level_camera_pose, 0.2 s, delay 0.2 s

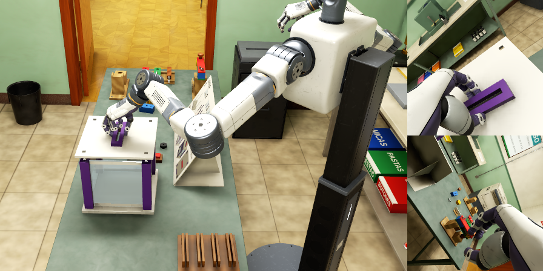R 397 710 1978, -25 90 36, -95 -15 -28, 22, tips 15 28 124, 24 65 125, 6 66 125, -10 41 66, -21 39 59. L -243 871 1342, 0 100 -1, 100 0 7, 29, tips 14 -28 124, 25 -72 125, 8 -73 125, -9 -41 59, -20 -38 54. Base. Camera 1134, 3 54 84, 100 -5 0
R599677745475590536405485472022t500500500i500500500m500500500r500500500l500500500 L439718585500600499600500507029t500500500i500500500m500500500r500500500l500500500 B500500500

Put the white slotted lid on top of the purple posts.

R600677745475590536405485472022t500499500m500501500 L439720585500600499600500508015t508453473i496527491m498527489r500500499l501500500
